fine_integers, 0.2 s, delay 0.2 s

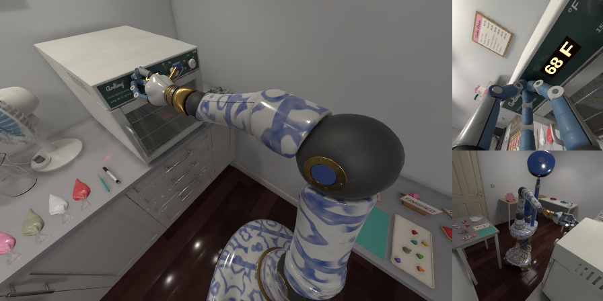R 401 565 435, 29 96 1, 1 1 -100, 0, tips 0 -9 147, 4 3 146, -9 5 146. Base. Head 15 50. Camera 13 169 667, 62 17 -77, 26 -97 0
40112,56524,43476,-15444,2277,-2327,48,0,-875,14717,442,299,14575,-933,510,14591,0,0,0,2635,8807

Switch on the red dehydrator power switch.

39140,53548,43407,-15497,2021,-2565,0,0,-411,14678,337,241,14683,-505,297,14648,16,47,9,2635,8808
